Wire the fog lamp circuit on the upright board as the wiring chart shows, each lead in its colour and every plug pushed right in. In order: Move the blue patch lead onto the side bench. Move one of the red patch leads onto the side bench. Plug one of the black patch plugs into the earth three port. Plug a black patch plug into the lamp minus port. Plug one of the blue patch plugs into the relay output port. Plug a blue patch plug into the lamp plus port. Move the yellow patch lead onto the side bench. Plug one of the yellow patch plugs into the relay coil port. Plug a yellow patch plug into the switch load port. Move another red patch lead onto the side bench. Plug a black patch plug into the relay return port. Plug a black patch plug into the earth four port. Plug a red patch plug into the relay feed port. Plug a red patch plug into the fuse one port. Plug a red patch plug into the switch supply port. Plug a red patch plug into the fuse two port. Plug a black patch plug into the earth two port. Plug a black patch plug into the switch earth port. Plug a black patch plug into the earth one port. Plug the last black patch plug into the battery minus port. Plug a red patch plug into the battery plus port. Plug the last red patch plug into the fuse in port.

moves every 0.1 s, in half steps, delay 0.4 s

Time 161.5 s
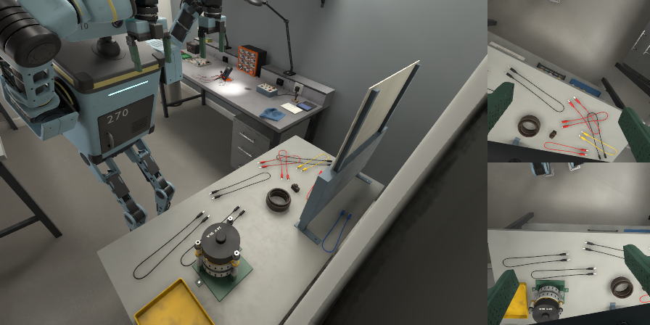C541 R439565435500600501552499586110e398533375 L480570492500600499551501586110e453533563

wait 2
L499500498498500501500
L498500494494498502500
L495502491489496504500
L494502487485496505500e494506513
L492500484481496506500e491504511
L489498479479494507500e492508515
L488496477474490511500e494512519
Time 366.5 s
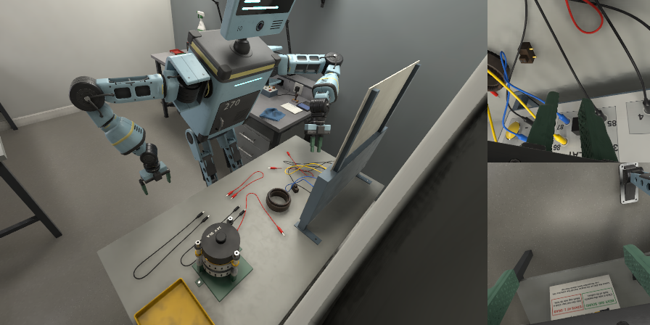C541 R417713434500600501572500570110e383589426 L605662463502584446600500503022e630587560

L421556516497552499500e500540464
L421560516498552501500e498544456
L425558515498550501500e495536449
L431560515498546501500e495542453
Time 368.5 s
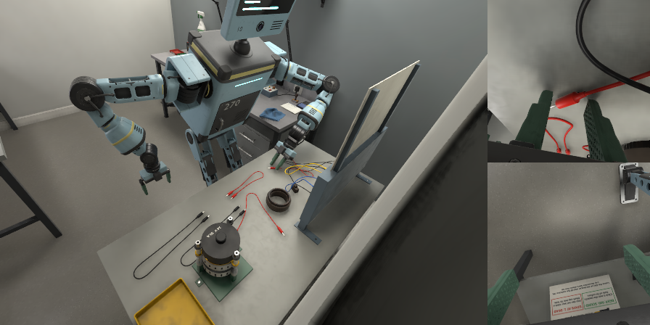C541 R417712434500600501572500570110e383589426 L563700473454583467557500418034e628611541

hold
hold
hold
hold
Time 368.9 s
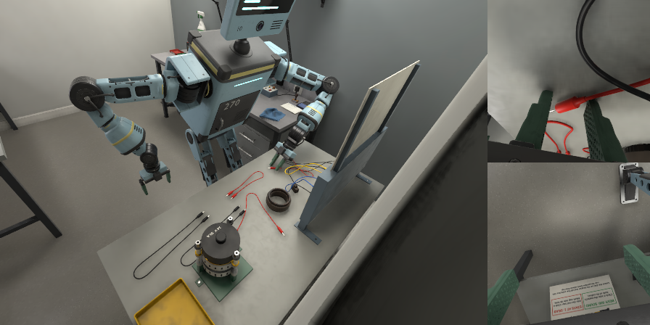C541 R417713435500600501572500570110e383589426 L562700473454583468557500418034e627612541

hold
hold
hold
hold
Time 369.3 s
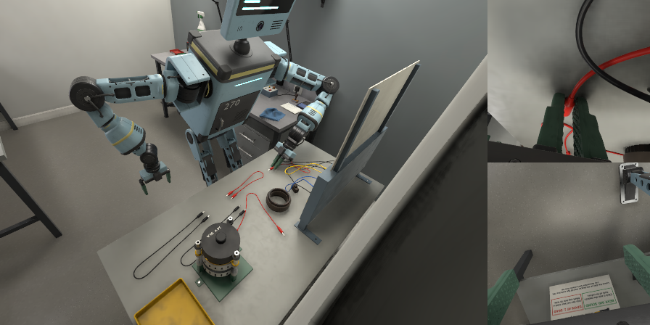C541 R417713434500600501572500570110e383589426 L562701473454583468557500418011e627612541

L510458503502494499500
L523412511502486499500
L542390524500476500500
L558396535500466500500
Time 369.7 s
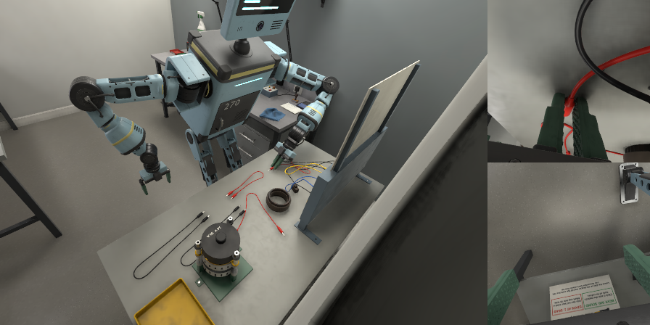C541 R417713434500600501572500570110e383589426 L562701473454583468557500418011e627612541

L576420544500454500500e496456624
L589448550501446502500e481474631
L596466552501442502500e470488629
L595472550500442500500e463492614
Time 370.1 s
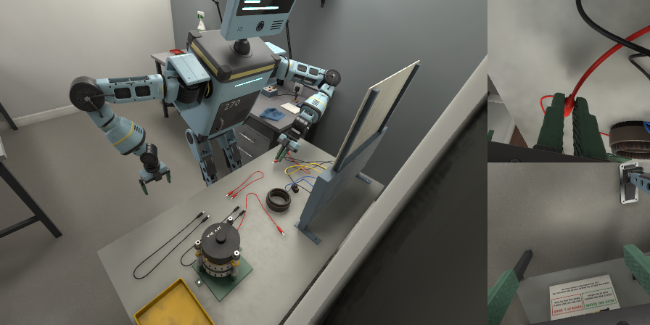C541 R417713434500600501572500570110e383589426 L568686475458583463566500425011e630604552

L593476543500442500500
L586476528500442500500
L573478497501442502500
L557480462501444502500
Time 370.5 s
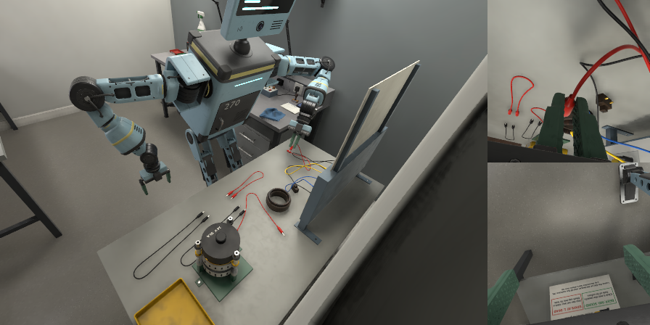C541 R417712434500600501572500570110e383589426 L586672486475583450589500455011e626597580

L543484426502444499500
L531488403502444499500e547500372
L523490387501444502500e541500347
L522488378500442500500
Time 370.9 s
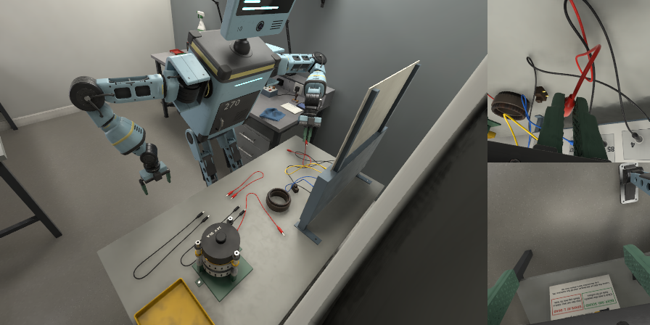C541 R417712435500600500572500570110e383589426 L605667491499583444600500498011e620597593

L523494380500444500500
L527500387500450500500
L532504409500466500500e488506396
L535504435498484501500e490498438
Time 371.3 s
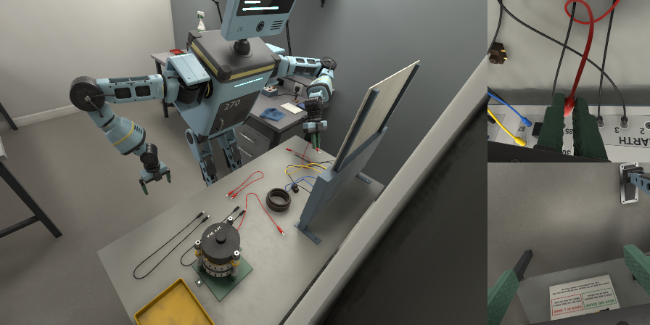C541 R417713434500600501572500570110e383589426 L613664471521583449592500539011e629597568

L525504468e494500475
L509502490
L500500500500500500500
hold
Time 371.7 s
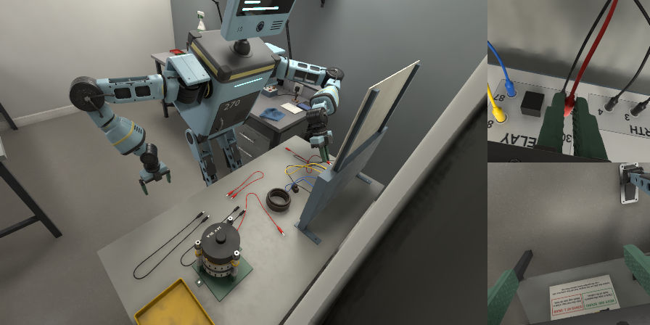C541 R417713434500600501572500570110e383589426 L618663448538583460573499568011e629599538

hold
hold
hold
L511498488
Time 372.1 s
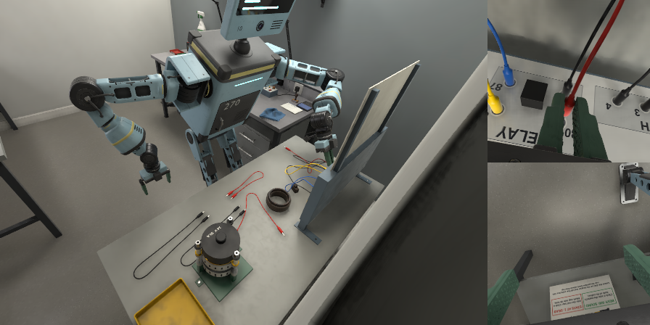C541 R417713435500600501572500570110e383589426 L622664443539583460571500570011e628599535

L518496479497500499500
L517498482
L513500487
L509500490
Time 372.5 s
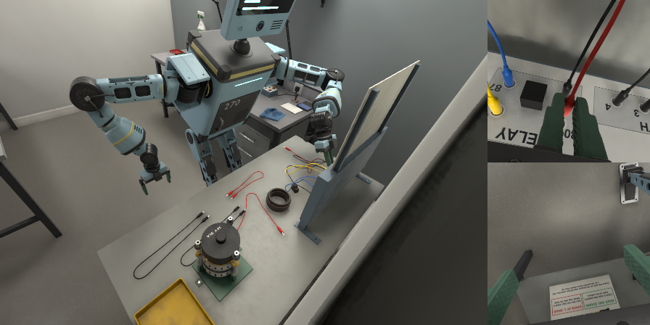C541 R417713434500600501572500570110e383589426 L622664443539583460571500570011e628599535

L509500490
hold
hold
hold
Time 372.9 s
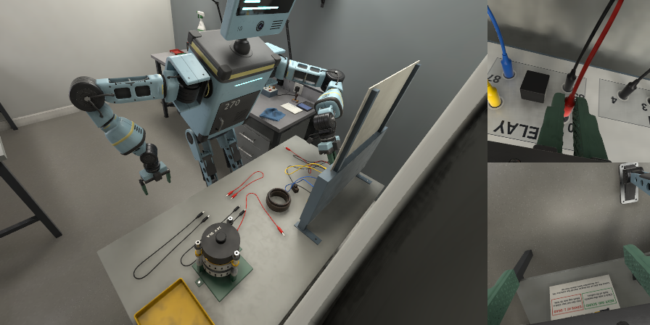C541 R417713434500600501572500570110e383589426 L625663440539583460571500570011e628599533

hold
L503500497
L508500493
L514500487
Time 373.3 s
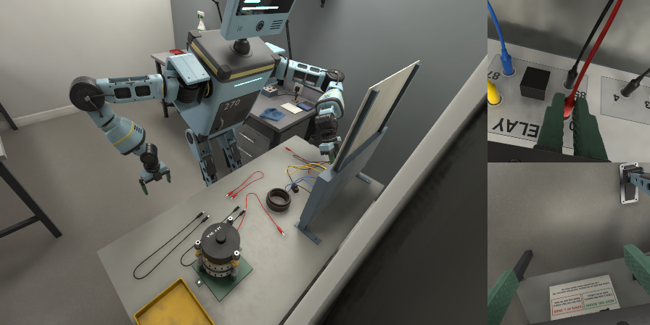C541 R417713434500600501572500570110e383589426 L626663439539583460571500570011e627599533

L521500480499500498500
L524500477
L521500482
L515498489
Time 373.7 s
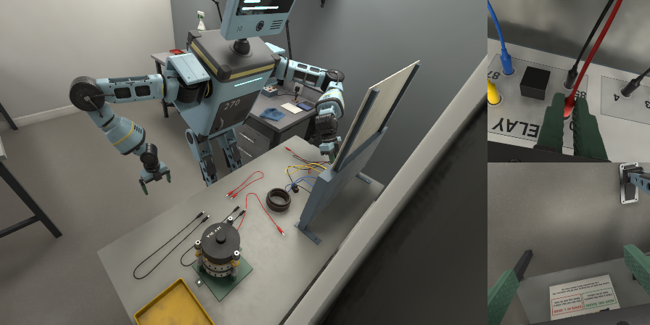C541 R417713434500600501572500570110e383589426 L626664439539583460571500570011e627599532

L509498495
L504498499
L502498499
hold
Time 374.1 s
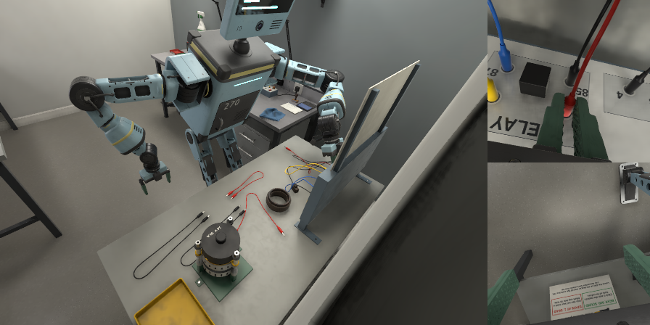C541 R417713435500600500572500570110e383589426 L627664437538584461572500570011e627600531

hold
L502498499497500499510
L502498499499500498507
hold
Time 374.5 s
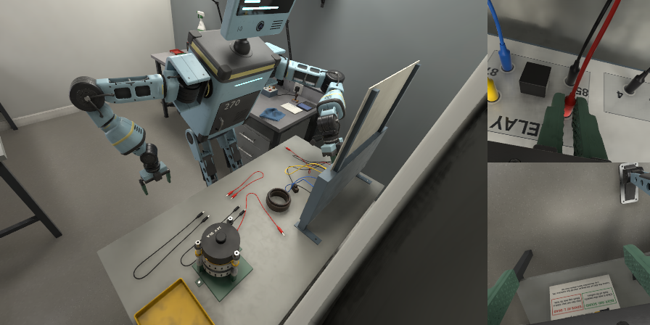C541 R417713434500600501572500570110e383589426 L627664437539583460572500570011e627600531

hold
L489490516500506500500e506488517
L466470543500516500500e513476546
L452468563498530501505e516478573
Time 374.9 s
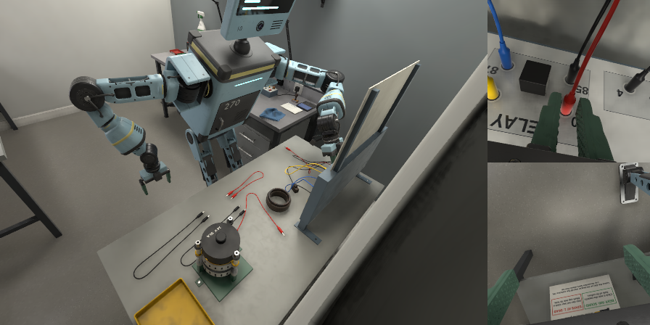C541 R417713434500600501572500570110e383589426 L628663437540583460572500570018e627600531

L454492569500544500500e513492588
L462512563500554500500e508498592
L472522556500558500500e504498585
L480520547500558500500e500496576
